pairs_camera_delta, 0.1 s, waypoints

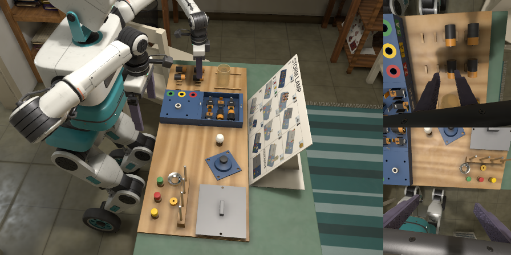R -144 -54 1046, 2 64 77, -19 76 -63, 128. L 34 -244 1482, 3 64 76, 0 -77 64, 34. Base. Camera 1049, -2 -64 -77

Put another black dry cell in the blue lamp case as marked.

R: position x=+1 y=+1 z=+0 rotation rx=-0.1 ry=+0.0 rz=+0.0 | L: position x=-4 y=-4 z=+10 rotation rx=+0.4 ry=+2.3 rz=+3.3 | base forward=+0 left=+0 turn_left=+0.0
